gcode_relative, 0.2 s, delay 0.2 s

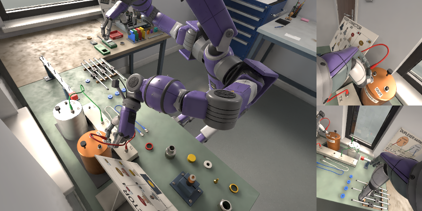R 472 -292 315, -2 14 -99, 99 14 0, 96, tips 15 -12 123, 21 106 124, 4 106 125, -13 107 122. L 671 158 176, 71 -5 -70, -6 -100 0, 1, tips 17 -35 106, 19 -58 109, 6 -45 63, -10 -44 55. Base. Camera 713 503 720, -38 -57 -73, -88 45 11

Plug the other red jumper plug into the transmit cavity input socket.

T2 G91 G1 X0.0 Y0.0 Z0.0 A0.0 B0.0 C0.0 S0.0
